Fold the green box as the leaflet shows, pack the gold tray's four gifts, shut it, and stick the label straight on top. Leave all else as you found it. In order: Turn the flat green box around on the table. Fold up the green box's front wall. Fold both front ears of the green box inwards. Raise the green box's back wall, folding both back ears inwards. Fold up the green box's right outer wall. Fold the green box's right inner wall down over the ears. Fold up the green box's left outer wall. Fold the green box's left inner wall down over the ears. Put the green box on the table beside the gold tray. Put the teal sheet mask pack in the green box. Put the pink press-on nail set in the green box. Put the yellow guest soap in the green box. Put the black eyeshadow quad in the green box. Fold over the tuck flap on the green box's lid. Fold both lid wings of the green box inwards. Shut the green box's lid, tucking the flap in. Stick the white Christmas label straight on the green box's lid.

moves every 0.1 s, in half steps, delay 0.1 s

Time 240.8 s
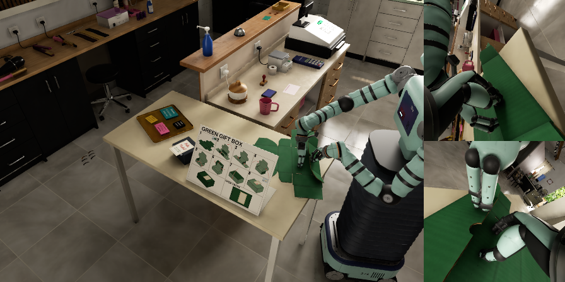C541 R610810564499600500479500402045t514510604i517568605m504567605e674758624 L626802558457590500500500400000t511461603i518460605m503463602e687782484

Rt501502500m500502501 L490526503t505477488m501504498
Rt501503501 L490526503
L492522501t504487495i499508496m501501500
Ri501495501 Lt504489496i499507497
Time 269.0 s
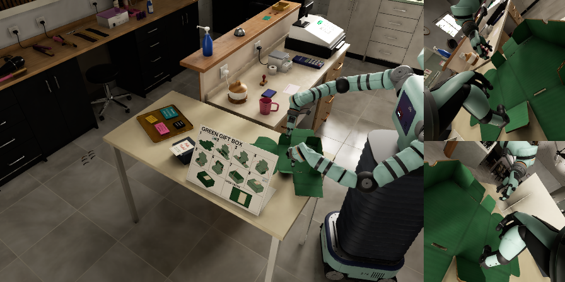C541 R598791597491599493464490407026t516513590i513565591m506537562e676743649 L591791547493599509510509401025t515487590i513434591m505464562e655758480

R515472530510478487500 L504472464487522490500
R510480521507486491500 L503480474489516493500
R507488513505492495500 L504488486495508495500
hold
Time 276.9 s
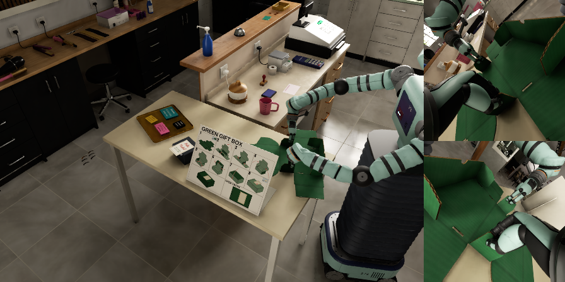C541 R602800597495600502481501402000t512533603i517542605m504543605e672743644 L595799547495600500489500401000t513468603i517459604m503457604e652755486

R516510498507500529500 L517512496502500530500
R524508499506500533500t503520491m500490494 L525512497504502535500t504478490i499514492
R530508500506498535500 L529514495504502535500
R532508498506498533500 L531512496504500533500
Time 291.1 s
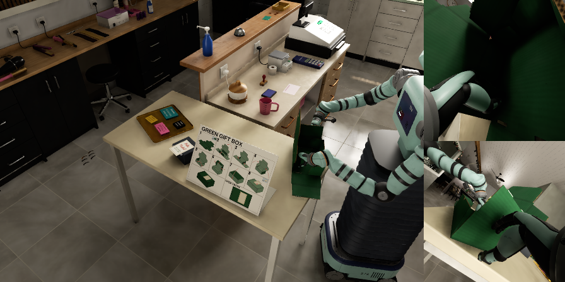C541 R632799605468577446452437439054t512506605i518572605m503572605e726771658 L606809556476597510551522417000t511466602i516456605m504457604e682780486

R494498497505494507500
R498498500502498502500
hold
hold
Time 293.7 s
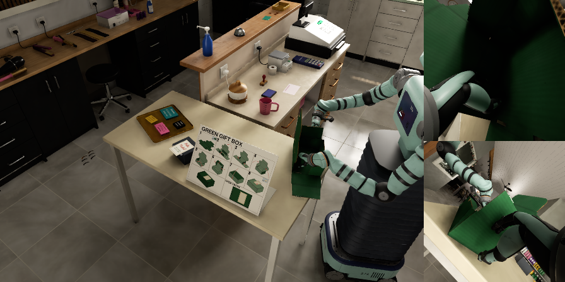C541 R631795604463577448470437428052t512506605i518569605m503572605e721770658 L606809557475596511551523417000t511466602i518456605m504457604e682780486

R479470491502486518500t500496500i501514499m500505500 L494524501
R483476490485494510500i501516499
R483480490475498507500i501515499
R485482490473500507500i500511499
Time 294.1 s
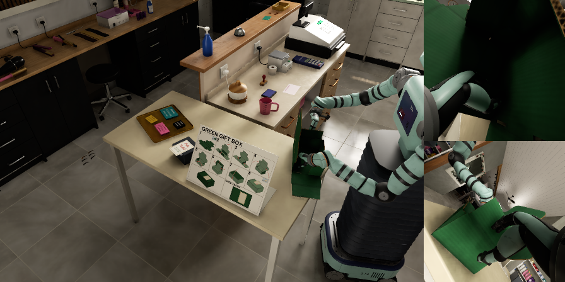C541 R628790602459572444482433428060t512503605i518575605m503576605e718771656 L606809557475596511551523417000t511466602i518456605m504457604e682781486

R486488484t500498500i500507499m501501500
R488496480498500500500
R488500478506500497500i500501500m500501500e491492505
R488502478510500497500m500499500
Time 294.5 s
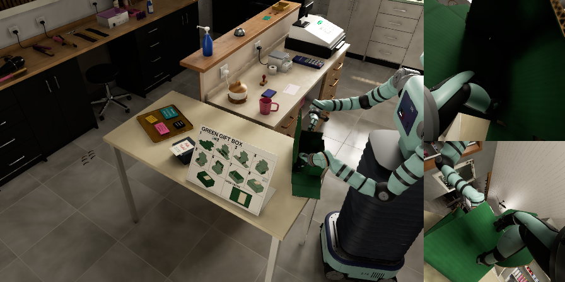C541 R627787599457564436485425436067t512501605i518584604m504577605e717773652 L606809556475596511551523417000t511466602i518456605m504457604e682780486

R490504479515500496500i499497501m500499500
R490504481519500494500t501505500i499494501m500498500
R490506483523500495500t501510500i500491501m500497500
R490508483523500493500t501513500i500489501m500496500
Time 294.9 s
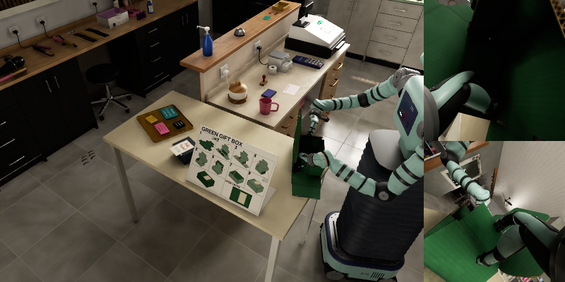C541 R626787595459571443483433428065t512501605i518582605m504576605e714771654 L606809556475596511551523417000t511466602i518456605m504457604e682780486

R491510487523500493500t500497500i500496500m500501500
R495514493525500493500m500503500
R497516494527500493500t500491499 L494526503
R497516494527500493500t500498500m500499500
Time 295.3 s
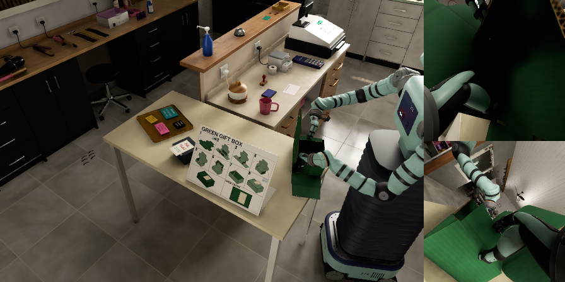C541 R625790592463582457480447417059t513505605i517577605m504576605e710766658 L606809556475596511551523417000t511466602i518456605m504457604e682780486

R498516500527500491500t500502500i501498500
R501516510527500491500t500508501i501495501m500497500
R502514516517500494500t500512500i501491501m500496500
R504512517502500498500t501512500i500490501m500496500
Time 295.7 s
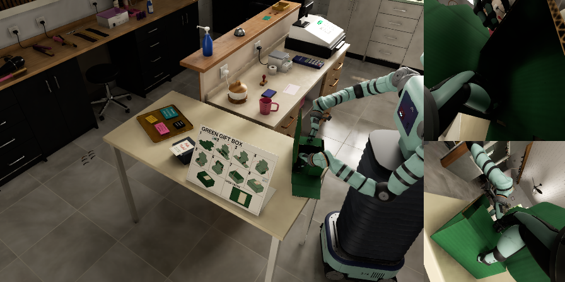C541 R626793592467591475478467408059t513505605i517578605m504575605e705760662 L606809556475596511551523417000t511466602i518456605m504457604e682780486

R501510512i500491500m500496500
R497508508504500498500t500509498i500488499m500494499
R494506503510500497500t500509498i500486499m500493499
R494506501510500497500i500487499m500493499
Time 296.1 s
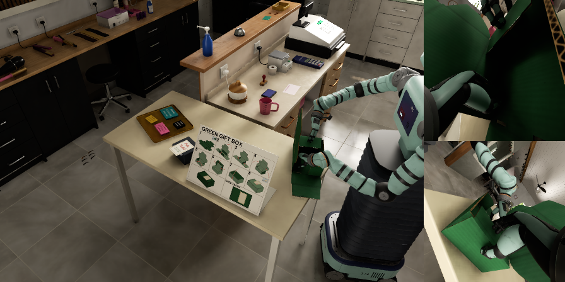C541 R628795595467592477477469408042t513517605i517573605m504570605e707760663 L606809556475596511551523417000t511466602i518456605m504457604e682780486

R494508499511498495500i500489499m500494500
R492508497513498495500m500497500
R493510495515500496500t500498501i501496500m500499501
R493510495517500496500t500498500
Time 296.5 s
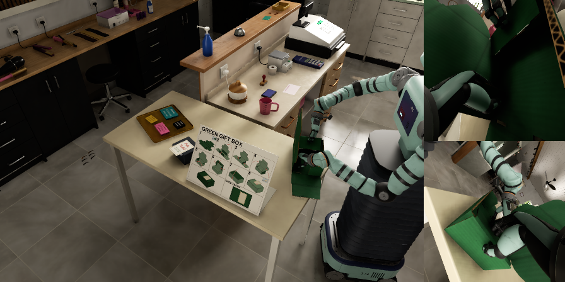C541 R628796594469594485477477405031t513521603i517566605m504563605e704758663 L606809556475596511551523417000t511466602i518456605m504457604e682780486

R493510495520500498500t500503500i501496500m500498500
R493512495524500505500i500496500m500496500
R493514495527500507500i500495500
R491514495527502507500t501504500m500497500
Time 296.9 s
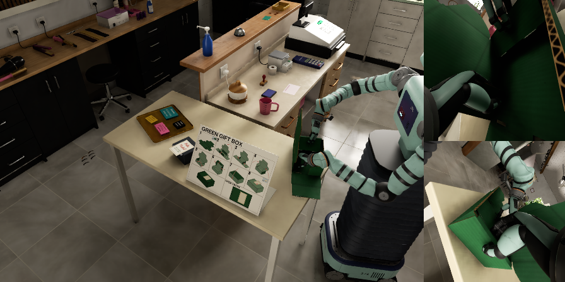C541 R627797593469595499477492403029t513520604i518562605m504561605e700756662 L606809556475596511551523417000t511466602i518456605m504457604e682780486

R490516497526502505500t501506499i500496500m500497500
R490514497522500503500t501508498i500495499m500497499
R488514497522498501500t501510498i500495499m500497499
R488514497520498498500t501512497m500497499
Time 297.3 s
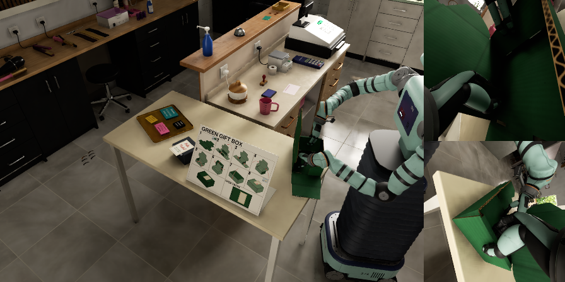C541 R627799593464592518476509403025t513521604i517558605m504558605e696756659 L606809556475596511551523417000t511466602i518456605m504457604e682780486

R490512497514498502500t501513497i500497500
R494512499503498506500t500514497i500497500m500498500
R494514499497498512500
R494514499495498511500
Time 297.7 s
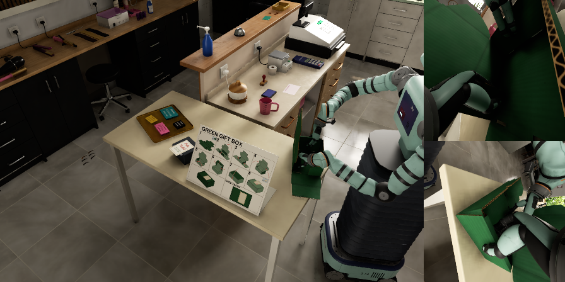C541 R626801593461588526477518404021t513521604i517555604m504555604e694756658 L606809557475596511551523417000t511466602i518456605m504457604e682780486

R494510499497498508500
hold
R492508497t502513497
hold
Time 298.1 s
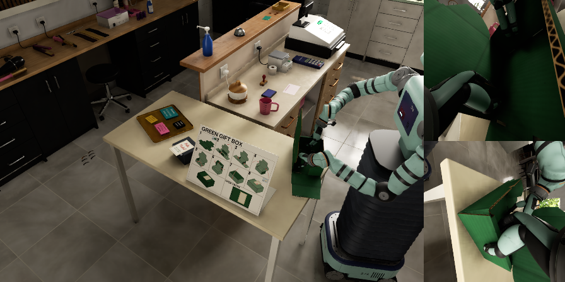C541 R626802593455586525476515404019t512523604i517554604m504554604e698758658 L606809557475596511551523417000t511466602i518456605m504457604e682780486

Rt502510497
R490510497493500493500t502509498i500501500m500501500
R488516497488500484500t502507498
R488518497486500480500i500502500
R488518497484502480500t502507498m500501500
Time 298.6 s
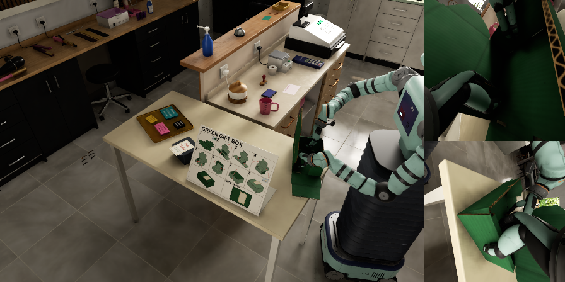C541 R626803593460589521477512404021t512522604i517556604m504555604e697758658 L606809557475596511551523417000t511466602i518456605m504457604e682780486

R490518497484502480500t502507499
R490516497484502480500i500500501
R490516497484502480500
R490518499484502480500t502508499
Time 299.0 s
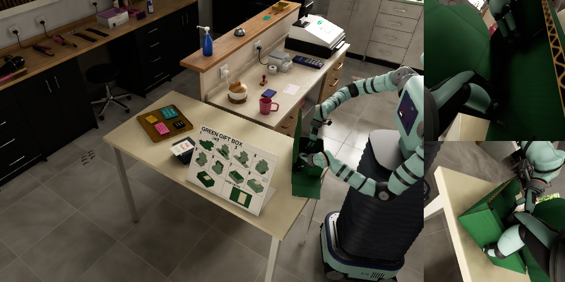C541 R625806593473595512476506403024t512520604i517557605m504556604e694756658 L606809557475596511551523417000t511466602i518456605m504457604e682780486

R490514499488500484500
hold
R493508495
hold
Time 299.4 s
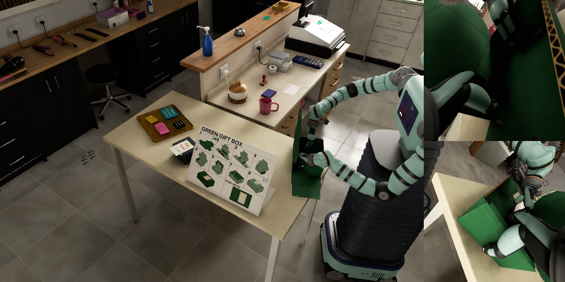C541 R625808593482598505476501403024t512520604i517557605m504556604e693756657 L606809557475596511551523417000t511466602i518456605m504457604e682780486

Rt502509498
R494506497t503518495i500495498m500498499
R494506499t504527490i500488496m500494498
R494504499t504530489i500487496m500493498
R494502497t504528488i500489496m500493498
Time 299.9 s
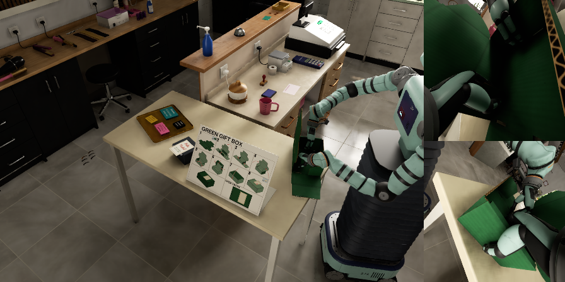C541 R625808594483598505476501403018t513523604i517554604m504554603e693756657 L606809557475596511551523417000t511466602i518456605m504457604e682780486

R495500495t504527489m500495499
R495498495i499492497 L494524501
R495496493i499494498
R495496493t503523489
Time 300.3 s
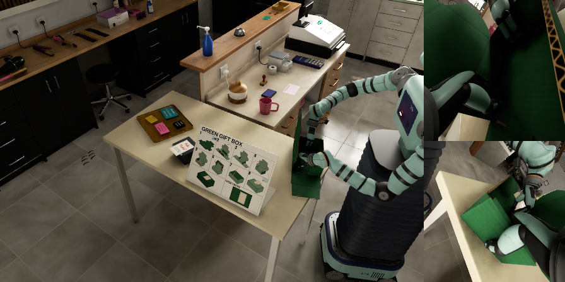C541 R625808595483598506476501403006t514530602i517547602m504549602e693756658 L606809557475596511551523417000t511466602i518456605m504457604e682780486

Rt503524489i500492498m500495499
hold
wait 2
R497500494501500510500
R499502492505500523500m501495497
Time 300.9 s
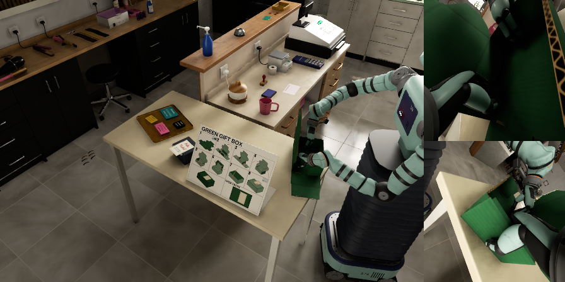C541 R625808595483598505476501403004t514531603i517547603m503548603e694756658 L606809557475596511551523417000t511466602i518456605m504457604e682780486

R499504492507500527500t502524488
R499506492505500529500
R499508492505498529500i500493497
R499510492507498527500
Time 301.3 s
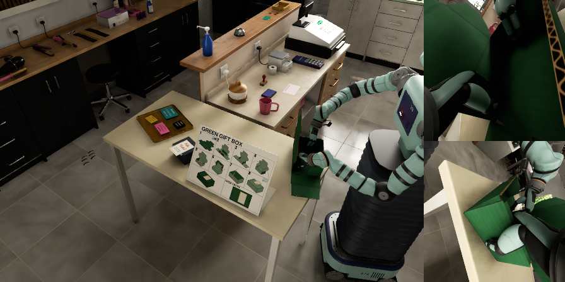C541 R626808595464593510475501403004t513531603i517547603m504548603e700759659 L606809557475596511551523417000t511466602i518456605m504457604e682780486

R497512492506500521500t503523489 L496526502
R497514494506500515500t503523489i499490495m500496498
R497516494507498513500
R497520494507498513500
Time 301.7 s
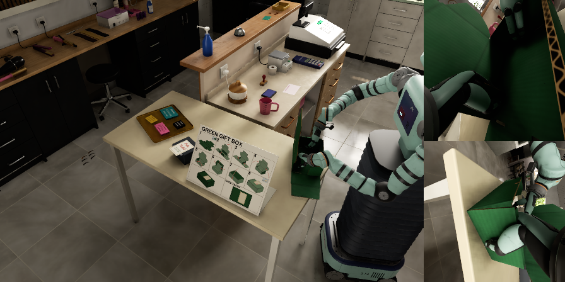C541 R626808595451586515475502403004t513530603i518546603m504547603e705763658 L606809556475596511551523417000t511466602i518456605m504457604e682780486

hold
Ri500492497
R496518498
hold
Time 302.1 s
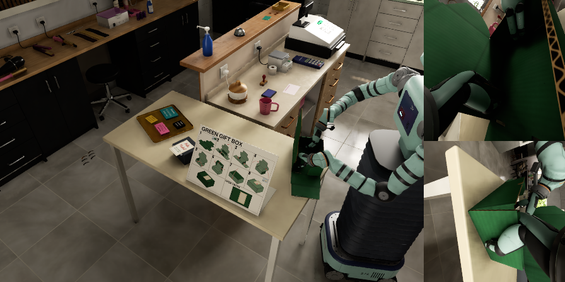C541 R626808595450585517475505403004t513529603i517545602m504546602e705764658 L606809556475596511551523417000t511466602i518456605m504457604e682780486

hold
R496522496503496508500
R496526496505496509500
R496528496505498509500
R496530496503498508500i500492496
L494526503
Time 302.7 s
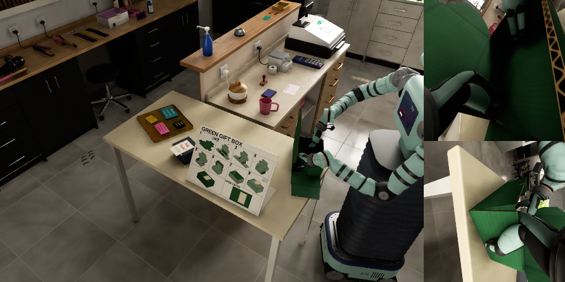C541 R626808594449584519475507403004t513529603i517545602m504546602e705764657 L606809556475596511551522417000t511466602i518456605m504457604e682780486

R495530495
hold
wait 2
R495530495503498510500t503522491i500495498m499500500
Rt503520493i500496499
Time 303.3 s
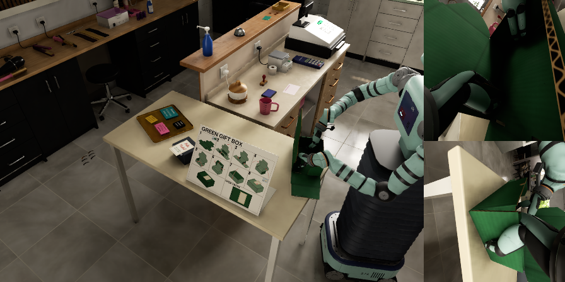C541 R626808594449584519476507403004t512528603i517544602m504545602e704764657 L606809556475596511551523417000t511466602i518456605m504457604e682780486

Rt502518493i500497499m500501500
Rt502517494i500498499m500501501
Rt502516494i500499499
Rt502516495m500501501
Rt502515495i499499500
R494528497m500501500
Ri500499500
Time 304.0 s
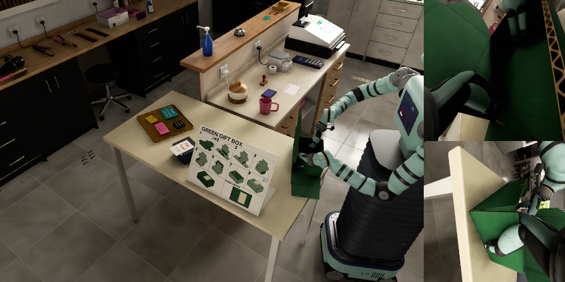C541 R626808594449584519476508403007t512527604i517545602m504547603e704764657 L606809556475596511551523417000t511466602i518456605m504457604e682780486

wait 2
Rt502512496i500501500m500501500
R495530495t502511497i500502501m500501501
Rt502509498i500502501m500502501
Ri500502501
Rt502509498
R492530497
Rt501508498i500501500
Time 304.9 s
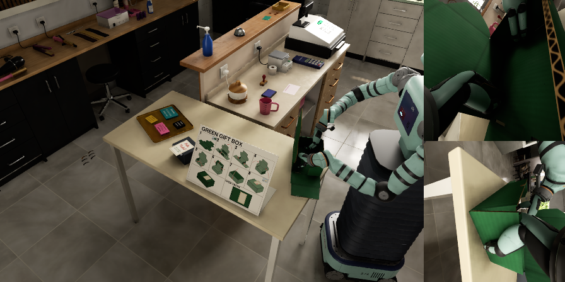C541 R626809594449584518477507403011t512525604i517548604m504550604e704764657 L606809557475596511551522417000t510466602i518456605m504457604e682780486

L494528503
Ri500501500m500501500
hold
R492502501500500498500
hold
L496528502
